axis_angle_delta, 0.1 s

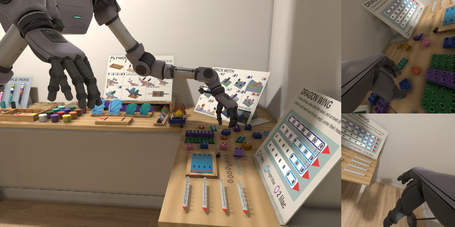R 451 -330 308, 0 0 -100, 100 0 0, 96, tips 15 -12 123, 26 105 124, 5 106 125, -16 106 122, -40 102 103. L 521 480 54, 0 0 -100, -95 31 0, 41, tips 15 -18 125, 23 -75 126, 5 -75 125, -11 -40 66, -27 -38 59. Base. Camera 888 -720 414, -46 85 -25, 88 48 -1

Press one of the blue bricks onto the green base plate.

right position: 0.0 0.0 0.0; thumb: 0.0 0.0 0.0; index: 0.0 0.0 0.0; middle: 0.0 0.0 0.0; ring: 0.0 0.0 0.0
left position: 0.0 0.1 -0.8; gripper: 4.1; thumb: 0.0 0.0 0.0; index: 0.0 0.1 0.0; middle: 0.0 0.0 0.0; ring: 0.0 0.0 0.0; little: 0.0 0.0 0.0
base: 0.0 0.0 0.0
